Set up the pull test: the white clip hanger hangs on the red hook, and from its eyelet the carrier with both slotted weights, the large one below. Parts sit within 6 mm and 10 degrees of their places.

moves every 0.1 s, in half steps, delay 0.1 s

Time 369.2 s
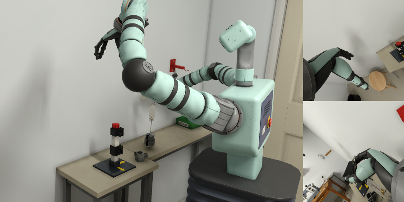C517 R509623696479500402402507521039t510513604i517561605m504568605e592587692 L464557559500600500589500453081t513510603i518411604m503411605e492554486

R522488520501534502500e547468505
R524490521501536502500t505515498i501493499m499490497
R525490523502536499500
R525490523502536499500
R528490524500536500500
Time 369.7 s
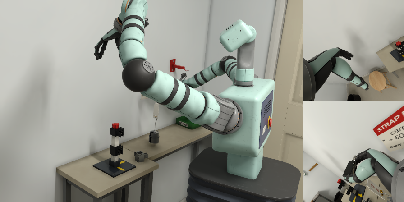C517 R515622704445500417417507555039t511513604i517561605m503568605e607580693 L464557559500600500589500453081t513510603i518411604m503411605e492554486

R529492526500536500500
R530492527500536500500t506515498
R531492529500536500500
R530492532500536500500
R530492532502534499500
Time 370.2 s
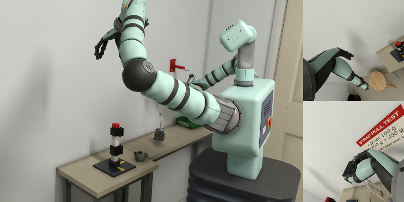C517 R521622713422500438438507578039t512513604i517562605m503567605e621577692 L464557559500600500589500453081t513510603i518411604m503411605e492554486

R533492533502534499500 L502498495
R534492534500534500500
R535492538500534500500
R535492538500534500500
R536492540500536500500
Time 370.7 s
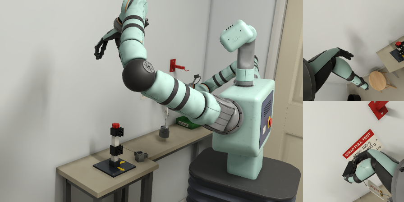C517 R530622725406501467467507594039t512513604i517562605m503567605e629576689 L464557559500600500589500453081t513510603i518411604m503411605e492555486

R537492541500536500500
R539492545500534500500
R540490547500534500500
R538488548500536500500
R538486548500536500500
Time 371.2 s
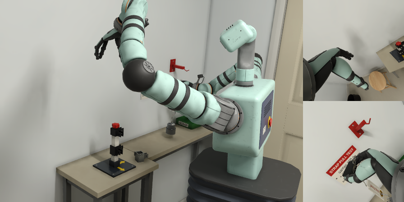C517 R541622742400501503503508600039t512513604i517562605m503567605e632575688 L464557559500600500589500453081t513510603i518411604m503411605e492555486

R537486546500536500500
R536484544502538499500
R534482543502538499500
R530480541501536502500
R527478538501534502500
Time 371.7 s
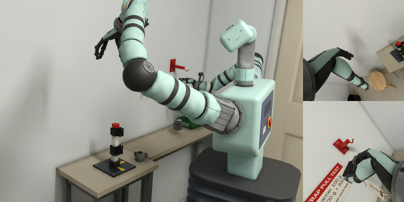C517 R551620756407501537537507593039t512513604i517562605m503568605e631575688 L464557559500600500589500453081t513510603i518411604m503411605e492555486

R523476535500534500500
R520476530500532500500t507515498e476496506
R519478524500530500500
R515478519500526500500
R509480513501520502500
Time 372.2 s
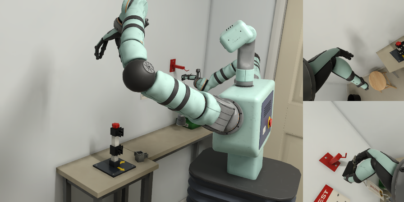C517 R557617766420502560560508579039t512513604i517562605m503567605e627574689 L464557559500600500589500453081t513510603i518411604m503411605e492555486

R506482508501514502500
R506486503500510500500
R504488498
hold
R503490496
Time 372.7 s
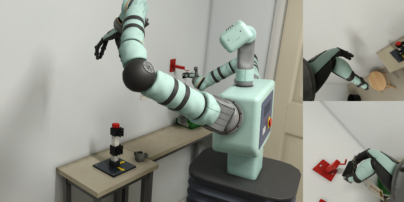C517 R558615769427501568568508573039t512513604i517562605m503567605e625574690 L464557559500600500589500453081t513510603i518411604m503411605e492555486

hold
hold
hold
hold
hold
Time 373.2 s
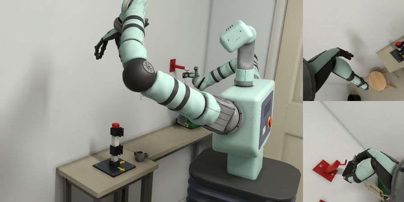C517 R558615769426501568568508573039t513513604i517562605m503567604e625574690 L464557559500600500589500453081t513510603i518411604m503411605e492555486

hold
R501488493
hold
hold
hold
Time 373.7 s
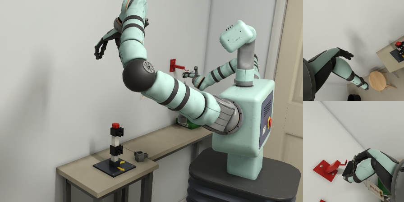C517 R558614769427501568568508573039t513513604i517562605m503567604e626574690 L464557559500600500589500453081t513510603i518411604m503411605e492555486

R498490496500502500500t505515498i501492499
R496488497
R492482502501504502500
R487480505501504502500
R485482506500504500500
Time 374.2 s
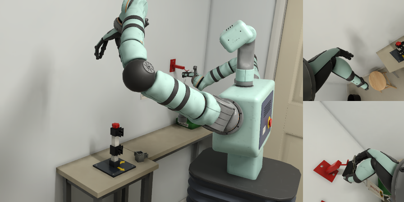C517 R557613770428501570569508572039t512513604i517561605m503567604e623574690 L464557559500600500589500453081t513510603i518411604m503411605e492555486

R486484507500504500500
R487488509
R486494507
R488498506
R489500506
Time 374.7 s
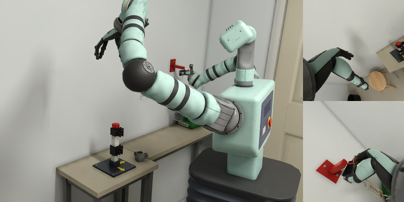C517 R552613774429501571571508570039t512513604i517562605m503567604e618575692 L464557559500600500589500453081t513510603i518411604m503411605e492555486

R490500503
R492500502
R497498499499500498500
R498498496498500496500
R502494495495500496500
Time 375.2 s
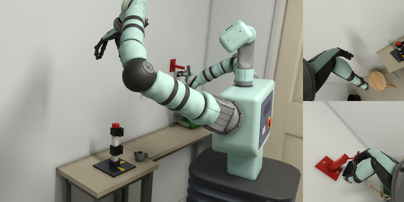C517 R550615776429502571571507570039t512513604i517562605m503567604e615577692 L464557559500600500589500453081t513510603i518411604m503411605e492555486

R503492494495500494500
R503494494495500494500
R503494494495500494500
R505494493495500494500
R505494493495500491500
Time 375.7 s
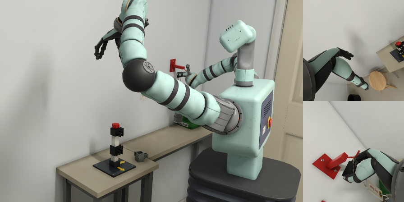C517 R550616775430511570571507570039t513513604i517562605m503567604e616576692 L464557559500600500589500453081t513510603i518411604m503411605e492555486

R503494494494500492500t503515498
R503494494495500494500
R503494494495500494500
R503494494495500494500
R503494494
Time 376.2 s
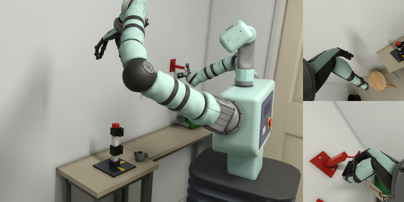C517 R551617775431518570572506570039t513513604i517562605m503567604e617574692 L464557559500600500589500453081t513510603i518411604m503411605e492555486

R503498494499500498500t502512499i500494499m501493499
Rt500504500i500498500m500498500
Rt500499500i500501500m500501500
Rt500499500i500501500
Rt500498500i500501500m500502500
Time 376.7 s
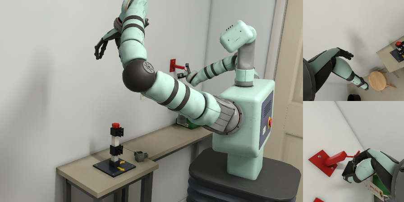C517 R551618775431520569572505570042t513512604i517563605m503569605e617575692 L464557559500600500589500453081t513510603i518411604m503411605e492555486

Rt500497500i500502500m500502500
Rt500494500i500507500m500506500
Rt500487500i501517499m500510500
Ri501516499m500509500
Rt500494500i501509500m500505500
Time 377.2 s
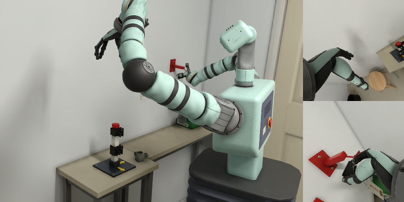C517 R551617775431520570572505570065t513500604i517578605m503578605e617574692 L464557558500600500589500453081t513510603i518411604m503411605e492555486

Ri500502500
Ri500499500
Ri500499500
hold
hold
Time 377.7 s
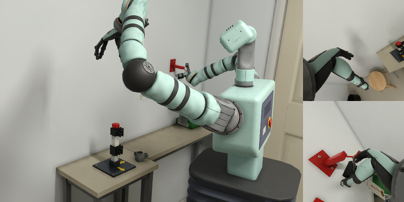C517 R551617775431520570572505570068t513499604i518580605m503580605e617575692 L464557559500600500589500453081t513510603i518411604m503411605e492555486

hold
hold
R500496500
hold
hold
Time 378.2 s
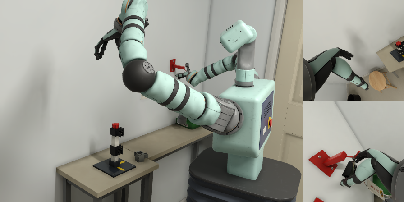C517 R551617775431520570572505570068t513499604i518580605m503580605e617575692 L464557559500600500589500453081t513510603i518411604m503411605e492555486

hold
R504496495
R509494491
R517492485
R526490475
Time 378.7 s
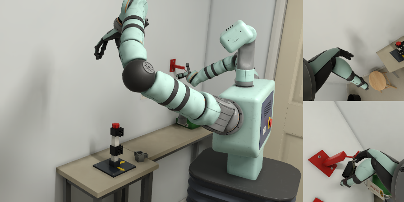C517 R552617774431520570572505570068t513499604i518580605m503580605e619574691 L464557559500600500589500453081t513510603i518411604m503411605e492555486

R534488466
R541484461
R547480455500498500500
R549478452
R551476451
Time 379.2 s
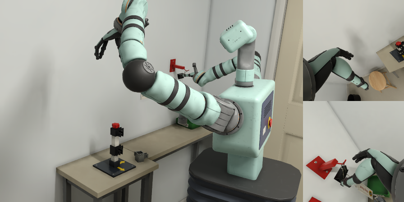C517 R563614764431520569571505570068t513499604i518580605m503580605e634571686 L464557559500600500589500453081t513510603i518411604m503411605e492555486

R551474451
R545474456500500500500
R536478465
R523486479
R511492490
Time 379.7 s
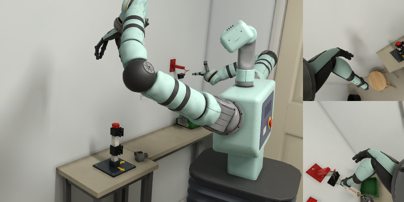C517 R575608753431520569571505570068t513499604i518580605m503580605e648570679 L465557558500600500589500453081t513510603i518411604m503411605e492555486

hold
hold
hold
hold
hold
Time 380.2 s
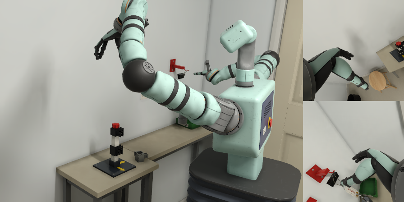C517 R575608753431520569571505570068t513499604i518580605m503580605e648570678 L464557559500600500589500453081t513510603i518411604m503411605e492555486

hold
hold
hold
hold
hold
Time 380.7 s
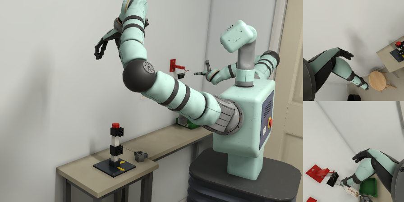C517 R575608753431520569571505570068t513499604i518580605m503580605e648570678 L464557559500600500589500453081t513510603i518411604m503411605e492555486

hold
hold
hold
hold
hold
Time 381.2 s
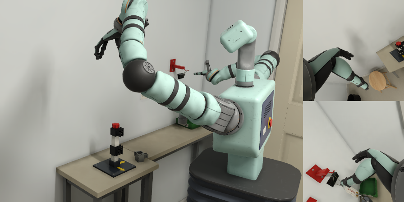C517 R575608753431520569571505570068t513499604i518580605m503580605e648570678 L464557559500600500589500453081t513510603i518411604m503411605e492555486

done
